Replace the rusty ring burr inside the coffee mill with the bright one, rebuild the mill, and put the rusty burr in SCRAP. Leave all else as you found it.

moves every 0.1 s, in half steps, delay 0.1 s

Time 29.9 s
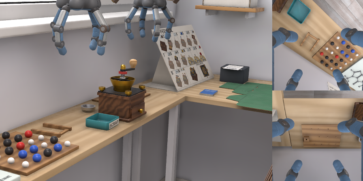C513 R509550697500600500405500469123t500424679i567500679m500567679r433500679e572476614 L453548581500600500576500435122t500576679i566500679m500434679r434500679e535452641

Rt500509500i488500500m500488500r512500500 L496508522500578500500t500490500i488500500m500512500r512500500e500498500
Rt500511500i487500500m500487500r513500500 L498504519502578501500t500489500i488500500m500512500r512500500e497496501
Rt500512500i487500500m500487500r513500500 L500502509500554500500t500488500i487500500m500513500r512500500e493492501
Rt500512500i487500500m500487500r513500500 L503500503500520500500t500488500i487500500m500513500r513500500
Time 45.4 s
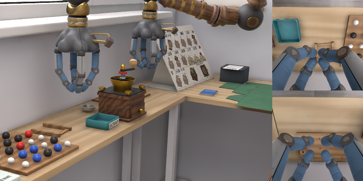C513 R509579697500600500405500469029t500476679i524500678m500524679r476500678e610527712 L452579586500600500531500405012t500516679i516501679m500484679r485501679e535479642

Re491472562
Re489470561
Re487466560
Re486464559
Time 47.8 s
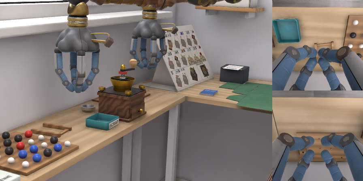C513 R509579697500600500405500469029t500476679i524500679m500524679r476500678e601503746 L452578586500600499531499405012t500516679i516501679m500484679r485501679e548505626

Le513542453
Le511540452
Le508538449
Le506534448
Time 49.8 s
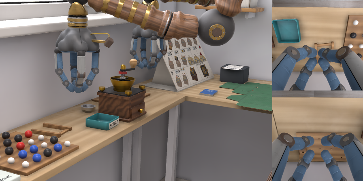C513 R509579697500600500405500469029t500476679i524500679m500524679r476500678e601503746 L452578586500600500531500405012t500516679i516501679m500484679r485501679e554530579

Le494502480
Le493502481
Le493502481
Le493500481
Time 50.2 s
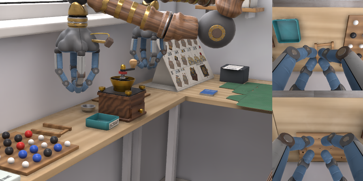C513 R509579697500600500405500469029t500476679i524500679m500524679r476500678e601504746 L452578586500600500531500405012t500516679i516501679m500484679r485501679e553531574

Le495500482
Le494500484
Le494500484
Le492500483
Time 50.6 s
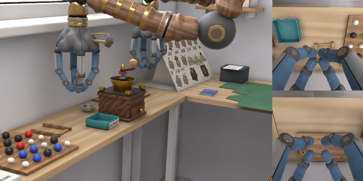C513 R509579697500600500405500469029t500476679i524500679m500524679r476500678e601503746 L452578586500600500531500405012t500516679i516501679m500484679r485501679e553531570

hold
Le493500486
hold
hold
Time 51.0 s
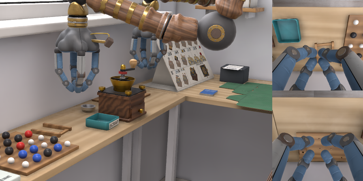C513 R509579697500600500405500469029t500476679i524500679m500524679r476500678e601504746 L452578586500600500531500405012t500516679i516501679m500484679r485501679e552531567

hold
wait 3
L500496500e492498494
L497496501e492498490
L496496498499500502500e492498490
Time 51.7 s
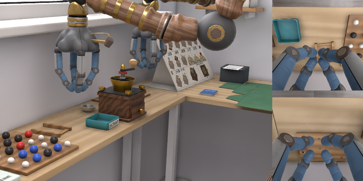C513 R509579697500600500405500469029t500476679i524500679m500524679r476500678e600504746 L452578586500600500531500405012t500516679i516501679m500484679r485501679e551531565

L498496499e492498490
L500496500502500501500e492498488
L500496500e491498487
Le491498487
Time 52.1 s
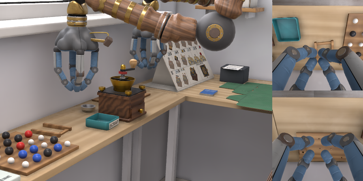C513 R509579697500600500405500469029t500476679i524500679m500524679r476500678e601503746 L451578586499600500531500405012t500516679i516501679m500484679r485501679e551531563

Le491498485
L503500497500500500500
Le491498485
L505502498
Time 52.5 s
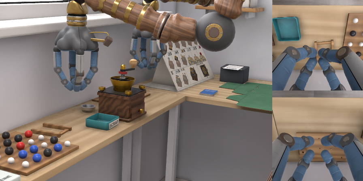C513 R509579697500600500405500469029t500476679i524500679m500524679r476500678e601504746 L451578586499600500531500405012t500516679i516501679m500484679r485501679e550531559

L504502495e493498486
L505502498501500498500e492496488
L504500495e491496491
Le494498495
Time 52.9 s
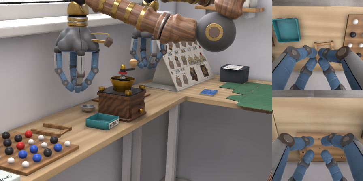C513 R509579697500600500405500469029t500476679i524500679m500524679r476500678e600503746 L452578586500600500531500405012t500516679i516501679m500484679r485501679e550530557

L503500499500500500500
hold
hold
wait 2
Le492498490
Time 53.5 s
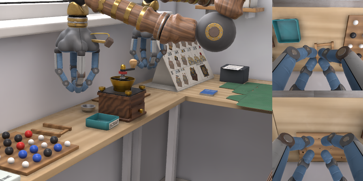C513 R509579697500600500405500469029t500476679i524500679m500524679r476500678e600503746 L452578586500600500531500405012t500516679i516501679m500484679r485501679e550531557

Le490496480
Le489494477
Le487494476
Le485494475
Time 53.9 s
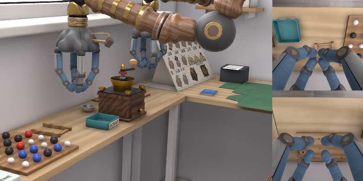C513 R509579697500600500405500469029t500476679i524500679m500524679r476500678e601503746 L452578586500600500531500405012t500516679i516501679m500484679r485501679e549530552

Le485494475
Le486494474
Le483492470
Le481490469
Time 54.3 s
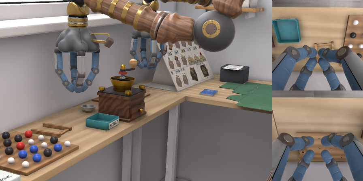C513 R509579697500600500405500469029t500476679i524500679m500524679r476500678e601504746 L452578586500600500531500405012t500516679i516501679m500484679r485501679e547529546

Le482488467
Le478488466
Le477486463
Le476484462
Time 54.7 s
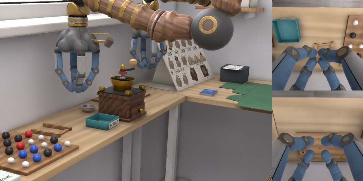C513 R509579697500600500405500469029t500476679i524500679m500524679r476500678e601504746 L452578586500600500531500405012t500516679i516501679m500484679r485501679e544527539

Le475480460
Le473478459
Le471476458
Le469474457
